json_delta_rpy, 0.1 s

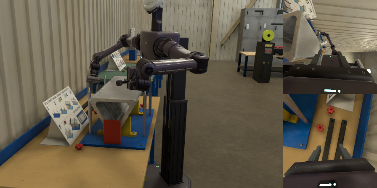R 399 -494 145, 22 32 -92, 97 -17 17, 60. L 354 332 441, 4 -100 2, -1 2 100, 52. Base. Camera 758 1656 715, -33 -90 -27, -94 34 2

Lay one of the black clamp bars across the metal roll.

{"right": {"position": {"x": 1.4, "y": -1.8, "z": -1.7}}, "left": {"position": {"x": 1.9, "y": -2.5, "z": 0.1}}, "base": {"forward": 2.5, "left": -4.6, "turn_left": 0.9}}
